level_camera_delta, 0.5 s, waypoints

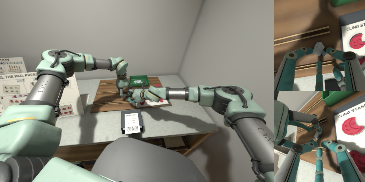R -47 476 461, -59 62 52, 52 78 -35, 12, tips 0 -14 147, 12 7 147, -12 7 147. L -100 489 507, 0 100 1, 92 0 39, 43, tips 0 30 147, 25 -14 146, -26 -15 147. Base. Camera 536, 0 67 74, 100 0 0

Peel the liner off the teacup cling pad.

R492513511501501502501t500500500i500500500m500500500 L500499500500500500501t500500500i500499500m500499500 B500500500
